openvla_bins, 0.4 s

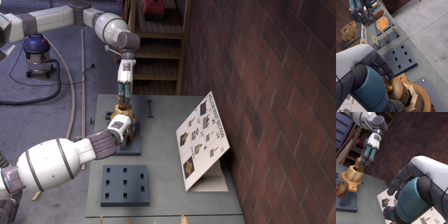R -168 94 1467, 10 43 90, 35 -86 38, 27, tips 22 34 153, 30 81 155, 6 81 155. L -207 -76 1787, -9 81 58, -11 -59 80, 50, tips 21 -21 153, 30 -92 154, 6 -91 154. Base. Camera 1273, 8 -81 -59

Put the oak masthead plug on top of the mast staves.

128 128 128 128 128 128 58 128 128 128 128 128 128 128 128 128 128 136 133 131 126 129 75 128 128 128 128 128 128 128 128 128 128 128 128
